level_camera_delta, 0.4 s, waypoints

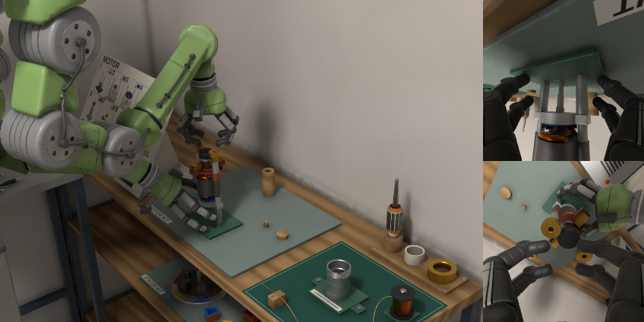R -105 708 1465, 3 99 15, -99 1 14, 32, tips 19 -24 131, 18 24 131, -18 24 131, -18 -23 130. L -127 886 1456, 75 66 9, -14 2 99, 93, tips 19 54 147, 18 -54 146, -18 -54 147, -18 54 147. Base. Camera 927, -2 46 89, 100 5 0

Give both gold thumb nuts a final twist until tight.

R464502526500393500499t500499500i500500500m500500500r500500500 L495514502503500503501t501500500i500499502m500499500r500500500 B500500500
